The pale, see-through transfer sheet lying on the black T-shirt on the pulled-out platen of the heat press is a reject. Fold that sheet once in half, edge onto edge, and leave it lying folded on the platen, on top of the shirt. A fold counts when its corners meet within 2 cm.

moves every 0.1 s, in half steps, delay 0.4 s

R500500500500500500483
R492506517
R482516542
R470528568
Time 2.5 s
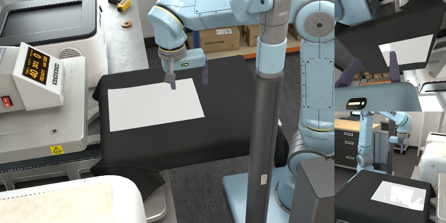C540 R493661466500600500401500488072e570601441

R462538586
R459546591
R463552590
R465560588
R466564583
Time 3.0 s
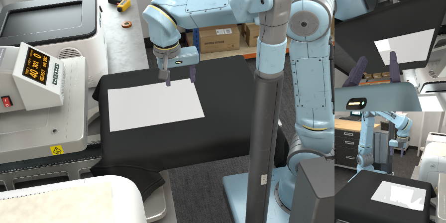C540 R488665477501600500401501488055e564602444

R469572578
R471578573
R477574562
R483560546
R492538525
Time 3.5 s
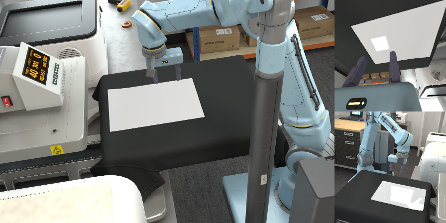C540 R479681500501600500401501488055e547608457

R496516509
hold
hold
R500506498
R491534490
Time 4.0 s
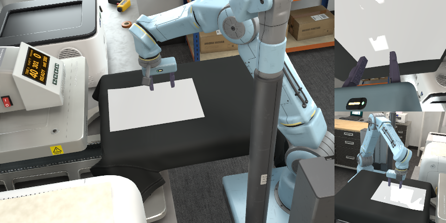C540 R474696513501600500401501488055e536616468

R483562482500498500500
R486560485
R497538495
R500524500
R504518501
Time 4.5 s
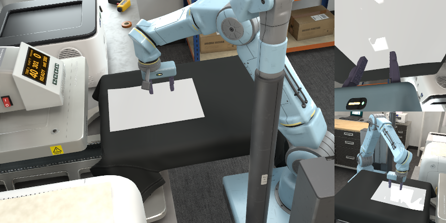C540 R473701512500600500401500487055e534616469

R532510504
R567510510
R601510515
R618510519
R625510519
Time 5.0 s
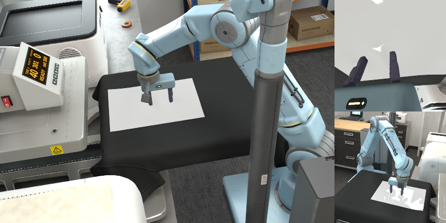C540 R473709510500600500401500487054e532618470

R629510518
R628510517
R628510517
R629510518
R624510518500502500500
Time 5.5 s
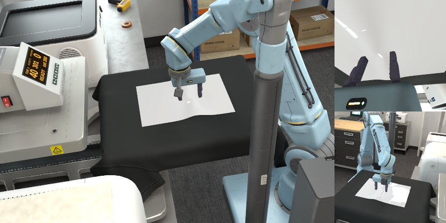C540 R499709514500600501401500487054e545611468

R605510514
R581508510498502500504
R549498506
R530482503499500502510
R545468505499500513500
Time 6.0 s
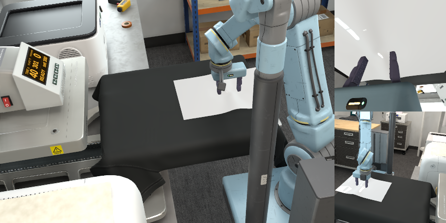C540 R533709518500600501401500487054e563605463

R575462510496500526500
R592472513495500536500
R592486513495500538500
R577500509494498543500
R556510508494498547500
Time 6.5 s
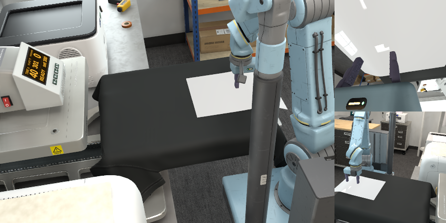C540 R545704519494600499401494488066e568604460

R531518507495498551500
R509520502495498551500
R494518500494500549500
R485514500495500547500e516524564
R481510499496500540500
